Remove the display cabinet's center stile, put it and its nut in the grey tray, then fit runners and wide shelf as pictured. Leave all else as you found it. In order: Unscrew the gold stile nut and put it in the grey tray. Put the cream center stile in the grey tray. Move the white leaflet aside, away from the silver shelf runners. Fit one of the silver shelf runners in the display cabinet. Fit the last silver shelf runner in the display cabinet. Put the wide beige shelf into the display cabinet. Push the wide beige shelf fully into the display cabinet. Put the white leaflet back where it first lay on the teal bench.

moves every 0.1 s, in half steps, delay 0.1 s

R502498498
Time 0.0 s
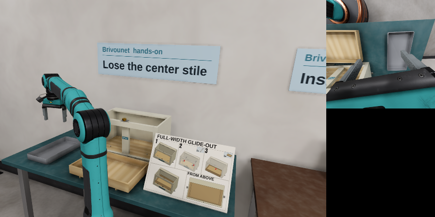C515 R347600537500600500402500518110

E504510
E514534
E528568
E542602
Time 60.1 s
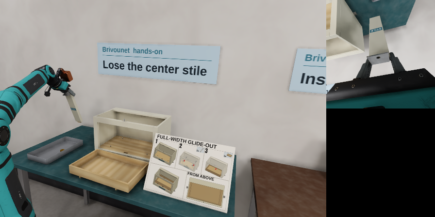C515 R350571584527564572407500536049

R394590515
R404596513498500501500
R418604510
R442604505
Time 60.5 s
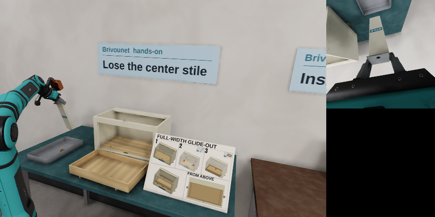C515 R332587587527564572407500536049

R465596503
R487566499
hold
R500508496
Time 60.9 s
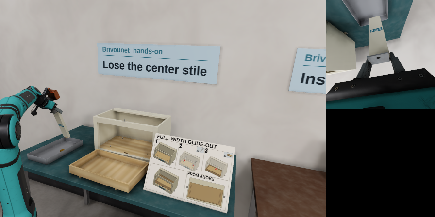C515 R326602588527564572407500536049

hold
hold
hold
R501526497
R501554497502500499500
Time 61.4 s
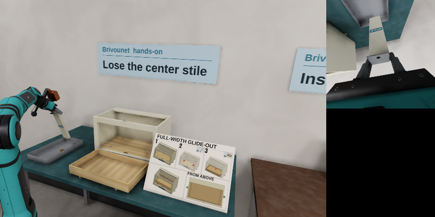C515 R326603588527565571407500536049

R501572497
R499568492
R490556469496500501500
R480550441491500504500
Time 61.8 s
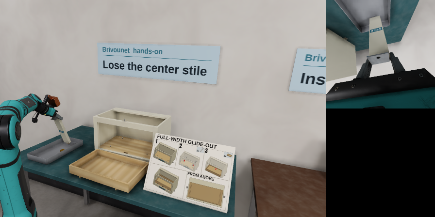C515 R326614587527564572407500536049

R471548419485500506500
R466560412481500507500
R467570414479500508490
R469578418479500508490
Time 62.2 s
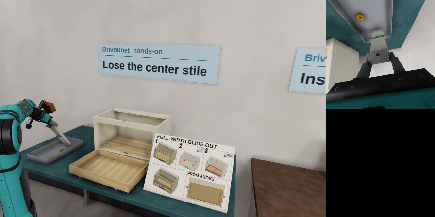C515 R322623575526569568407500536050

R472584421478500509490
R474590426478500509490
R475594435478500509500
R479598444479500508500
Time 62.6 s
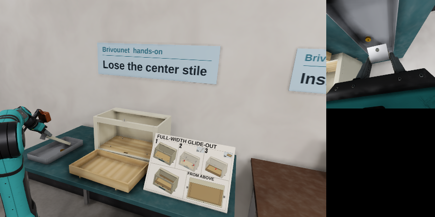C515 R317637563523576560407500536050

R483592455481500507500
R486586465483500506500
R490574474485500506500
R492564479487500505490
